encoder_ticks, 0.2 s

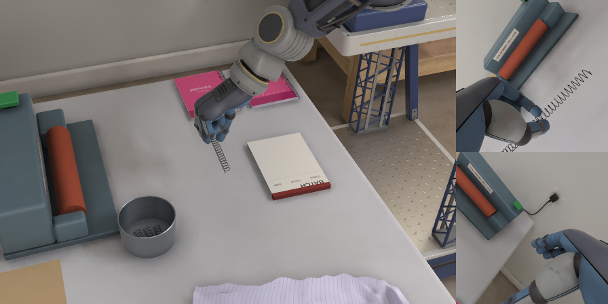R joints -17 21 24 114 -66 33 90, 639 123 271, 0 0 -100, 100 0 0, 81, tips 13 -10 103, 18 89 104, 3 90 105, -11 90 102. L joints 82 61 55 121 47 -19 -107, 616 374 81, 2 0 -100, -100 0 -2, 1, tips 13 -30 104, 13 -49 104, 5 -38 53, -9 -36 47. Torso joints 524. Camera 847 1147 749, -24 -72 -66, -95 31 1
1856,2283,2318,3343,1301,2418,3074,81,13,-10,103,18,89,104,3,90,105,-11,90,102,2984,2738,2668,3430,2588,1837,834,1,13,-30,104,13,-49,104,5,-38,53,-9,-36,47,524

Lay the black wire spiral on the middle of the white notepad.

1856,2283,2317,3344,1301,2418,3074,81,13,-10,103,18,89,104,3,90,105,-11,90,102,3088,2752,2679,3499,2524,1834,824,0,13,-38,101,14,-41,101,5,-38,53,-9,-36,47,524
